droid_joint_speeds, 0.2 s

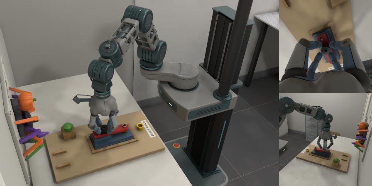R joints 31 -71 29 86 0 65 -163, 534 192 99, 0 0 -100, -92 -40 0, 37, tips 0 -28 158, 28 0 158, 0 28 158, -28 0 157. Torso joints 582. Base. Camera 783 1047 939, -34 -72 -60, -92 40 3

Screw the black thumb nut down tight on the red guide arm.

[0.00, 0.00, -0.01, 0.01, 0.00, 0.00, 0.05, 0.79, 0.000, 0.013, 0.003, -0.009, 0.000, 0.000, 0.000, -0.013, 0.003, 0.008, 0.000, 0.003, 0.000, 0.000, 0.000, 0.00]
